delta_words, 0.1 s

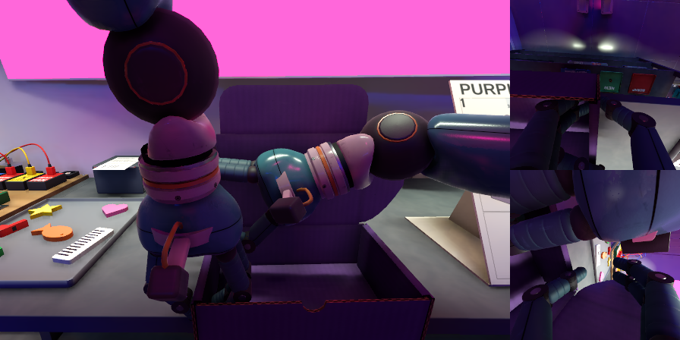R -67 149 280, -91 41 10, -41 -91 4, 37, tips 0 -20 142, 12 33 146, -12 34 147. L -53 218 212, 3 99 13, -100 3 0, 6, tips 0 12 145, 12 -11 145, -12 -11 145. Base. Head 0 17. Camera 246, 0 29 96, 100 0 0

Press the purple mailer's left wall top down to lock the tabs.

R right 1 down 13 away 2 tipaway 0 open 38t500461503i500500500m500500500 L up 1 away 1 close 6t500494498i500504499m500506497 B500500500
